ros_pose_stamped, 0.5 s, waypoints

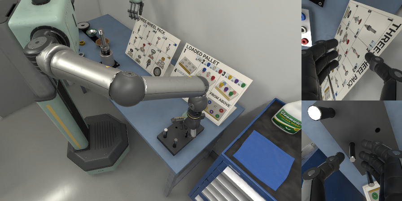R 595 -431 887, 0 0 -100, -2 100 0, 26, tips 0 -23 145, 23 25 146, 0 21 146, -23 25 146. L 475 310 1126, -1 -1 -100, 63 78 -1, 50, tips 0 34 145, 23 -33 146, 0 -33 146, -23 -33 147. Base. Camera 328 -810 1667, 13 61 -78, 98 -20 0
right_pose: {position: {x: 0.5947, y: -0.4307, z: 0.8873}, orientation: {x: 0.011, y: -1.000, z: -0.001, w: 0.002}}
right_gripper: {position: 0.0258}
right_thumb: {thumb_x: 0.0000, thumb_y: -0.0226, thumb_z: 0.1449}
right_index: {index_x: 0.0230, index_y: 0.0247, index_z: 0.1464}
right_middle: {middle_x: 0.0000, middle_y: 0.0209, middle_z: 0.1463}
right_ring: {ring_x: -0.0230, ring_y: 0.0246, ring_z: 0.1464}
left_pose: {position: {x: 0.4749, y: 0.3100, z: 1.1257}, orientation: {x: -0.335, y: -0.942, z: 0.004, w: 0.002}}
left_gripper: {position: 0.0500}
left_thumb: {thumb_x: 0.0000, thumb_y: 0.0344, thumb_z: 0.1448}
left_index: {index_x: 0.0230, index_y: -0.0329, index_z: 0.1464}
left_middle: {middle_x: 0.0000, middle_y: -0.0333, middle_z: 0.1462}
left_ring: {ring_x: -0.0230, ring_y: -0.0326, ring_z: 0.1465}
base: {forward: 0.0000, left: 0.0000, turn_left: 0.000}

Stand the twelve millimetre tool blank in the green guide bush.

right_gripper: {position: 0.0000}
right_thumb: {thumb_x: 0.0000, thumb_y: -0.0055, thumb_z: 0.1428}
right_index: {index_x: 0.0230, index_y: 0.0252, index_z: 0.1462}
right_middle: {middle_x: 0.0000, middle_y: -0.0077, middle_z: 0.1337}
right_ring: {ring_x: -0.0230, ring_y: 0.0251, ring_z: 0.1461}
left_pose: {position: {x: 0.4747, y: 0.3100, z: 1.1258}, orientation: {x: -0.335, y: -0.942, z: 0.005, w: 0.003}}
left_gripper: {position: 0.0494}
left_thumb: {thumb_x: 0.0000, thumb_y: 0.0341, thumb_z: 0.1448}
left_index: {index_x: 0.0230, index_y: -0.0321, index_z: 0.1461}
left_middle: {middle_x: 0.0000, middle_y: -0.0335, middle_z: 0.1461}
left_ring: {ring_x: -0.0230, ring_y: -0.0323, ring_z: 0.1465}
base: {forward: -0.0002, left: -0.0001, turn_left: 0.000}
